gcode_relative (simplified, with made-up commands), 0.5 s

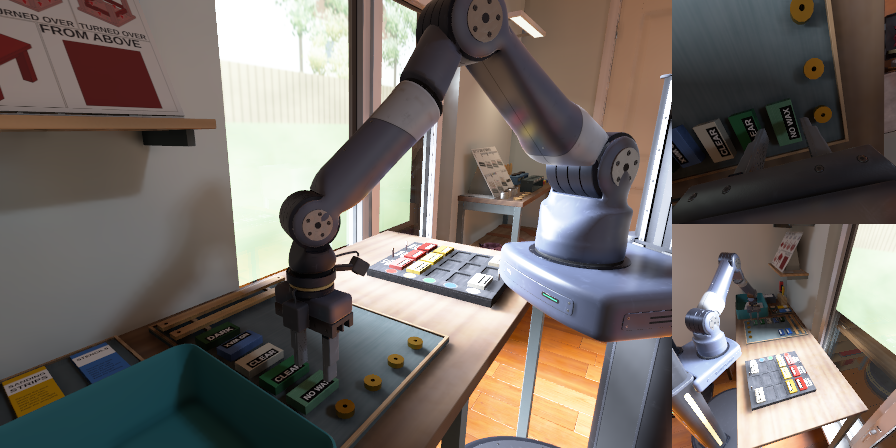R 577 121 60, -1 -1 -100, -69 73 0, 48. Base. Camera 603 598 395, -12 -96 -24, -99 13 -1

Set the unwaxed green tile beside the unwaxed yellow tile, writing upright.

G91 G1 X3.2 Y3.6 Z-9.4
